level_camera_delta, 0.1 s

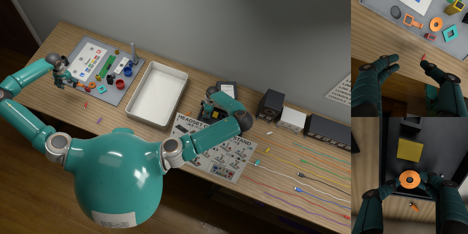R 263 1465 701, 0 100 -2, -11 -2 -99, 32, tips 0 -25 146, 12 25 146, -12 23 147. L -521 1342 790, 0 100 0, 100 0 0, 44, tips 0 31 145, 12 -30 146, -12 -29 146. Base. Camera 1492, 5 91 42, 100 -6 0

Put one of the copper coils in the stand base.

R500502500500500500485t500507499i500492498m500497499 L500500500500500500499t500500500i500500500m500501500 B500500500
